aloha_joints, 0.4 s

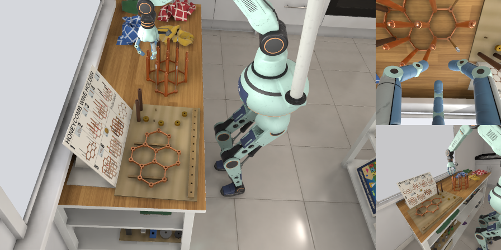R joints 14 27 93 1 53 -66, 495 -128 203, -1 -1 -100, 63 78 -2, 42, tips 0 -29 146, 25 15 146, -25 15 146. Torso joints 268. Base. Camera 570 1184 1189, -14 -65 -75, -99 15 6
[0.242, 0.471, 1.624, 0.025, 0.918, -1.149, 0.30, 0.000, -0.029, 0.146, 0.025, 0.015, 0.146, -0.025, 0.015, 0.146, 0.268, 0.000, 0.000, 0.000]

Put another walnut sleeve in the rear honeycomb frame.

[0.070, 0.523, 1.574, 0.007, 0.904, -0.969, 0.30, 0.000, -0.029, 0.146, 0.025, 0.015, 0.146, -0.025, 0.015, 0.146, 0.268, 0.000, 0.000, 0.000]
